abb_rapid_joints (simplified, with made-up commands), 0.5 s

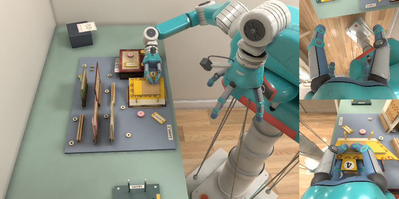R joints -43 48 27 111 123 -65 49, 235 -439 71, 53 72 -44, 38 -67 -64, 14, tips 0 -12 124, 13 0 124, 0 15 124, -15 0 124. L joints 117 24 -64 83 -64 103 -1, 352 -36 397, 0 0 -100, 0 -100 0, 126, tips 0 73 123, 73 0 123, 0 -73 123, -73 0 123. Torso joints 444. Base. Camera 804 142 883, -45 -48 -75, -75 66 3
T_ROB_R: MoveAbsJ [-42.7,48.2,26.6,111.2,123.2,-65.1,48.6], v10, fine, tool0;
T_ROB_R: g_MoveTo 13.7;
T_ROB_R: Set_thumb [0.0,-12.2,124.5];
T_ROB_R: Set_index [12.8,0.0,123.8];
T_ROB_R: Set_middle [0.0,14.8,123.8];
T_ROB_R: Set_ring [-14.9,0.0,124.3];
T_ROB_L: MoveAbsJ [117.0,24.5,-63.6,82.5,-64.3,102.9,-1.2], v10, fine, tool0;
T_ROB_L: g_MoveTo 126.1;
T_ROB_L: Set_thumb [0.0,72.7,123.1];
T_ROB_L: Set_index [72.8,0.0,123.1];
T_ROB_L: Set_middle [0.0,-72.8,123.1];
T_ROB_L: Set_ring [-72.8,0.0,123.1];
Set_torso [444.1];
Set_base [0.0,0.0,0.0];

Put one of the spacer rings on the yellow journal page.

T_ROB_R: g_MoveTo 56.4;
T_ROB_R: Set_thumb [0.0,-34.3,123.1];
T_ROB_R: Set_index [33.8,0.0,122.9];
T_ROB_R: Set_middle [0.0,36.1,122.9];
T_ROB_R: Set_ring [-35.3,0.0,122.9];
Set_base [-0.1,0.0,0.0];
